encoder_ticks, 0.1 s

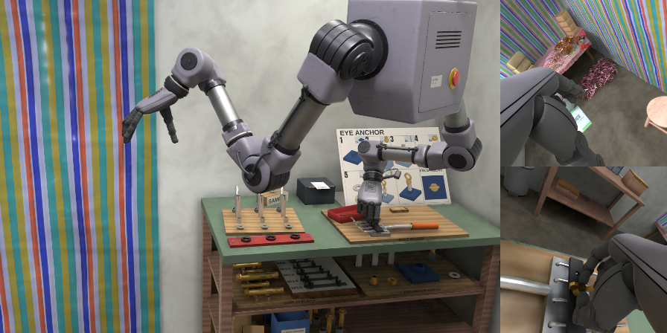R joints -14 27 100 60 -100 -113, 235 -334 38, -1 1 -100, -48 88 1, 2, tips 15 33 109, 22 57 110, 5 43 74, -11 40 66, -27 38 60. L joints 26 2 115 -26 -109 32, 507 353 383, 5 0 -100, -68 -73 -4, 96, tips 15 12 123, 26 -105 124, 5 -106 125, -16 -106 122, -40 -102 103. Torso joints 766. Base. Camera -596 1169 704, 65 -70 -28, -73 -69 3
1887,2352,3184,2733,907,768,2,15,33,109,22,57,110,5,43,74,-11,40,66,-27,38,60,2346,2069,3354,1753,808,2411,96,15,12,123,26,-105,124,5,-106,125,-16,-106,122,-40,-102,103,766,0,0,2048

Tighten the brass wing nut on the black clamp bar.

1858,2379,3194,2771,985,843,0,17,46,102,21,45,101,5,43,71,-11,41,64,-27,38,58,2346,2069,3354,1752,808,2411,96,15,12,123,26,-105,124,5,-106,125,-16,-106,122,-40,-102,103,766,0,0,2048
